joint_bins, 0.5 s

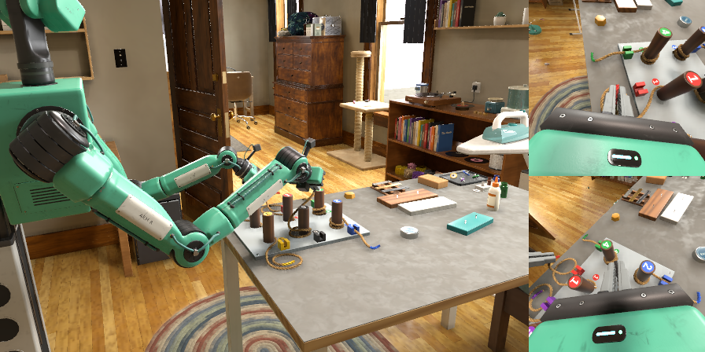R joints 37 -10 -9 78 19 -68 151, 782 -1 948, 63 49 -60, 65 -76 6, 6. L joints 24 17 -16 94 -155 62 -2, 726 212 876, 73 -26 -63, -34 -94 -1, 6. Torso joints 661. Base. Camera 145 -1182 1420, 35 89 -31, 93 -37 -3

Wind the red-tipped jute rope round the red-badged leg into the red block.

112 152 150 146 144 118 121 0 153 137 132 155 164 170 117 0 129 128 128 128
